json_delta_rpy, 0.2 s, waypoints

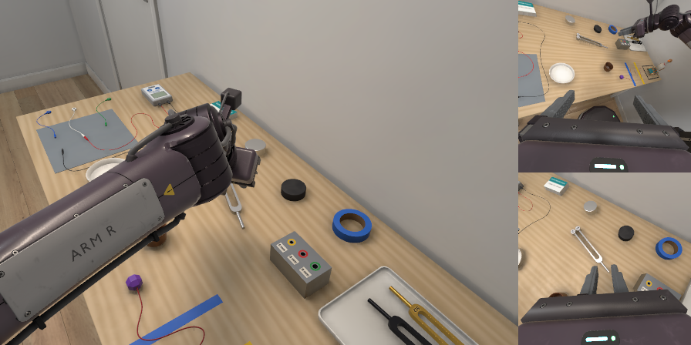R 398 -400 143, 58 -7 -81, -10 -99 1, 24. L 377 51 251, -2 -77 -64, -86 -31 40, 110. Camera -91 -526 569, 77 13 -63, 18 -98 1

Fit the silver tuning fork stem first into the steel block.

{"right": {"position": {"x": 9.7, "y": 1.5, "z": -22.2}, "rotation": {"roll": -4.3, "pitch": 5.0, "yaw": 6.3}}, "left": {"position": {"x": 0.1, "y": -0.2, "z": 0.1}, "rotation": {"roll": 0.0, "pitch": -0.1, "yaw": 0.0}}}
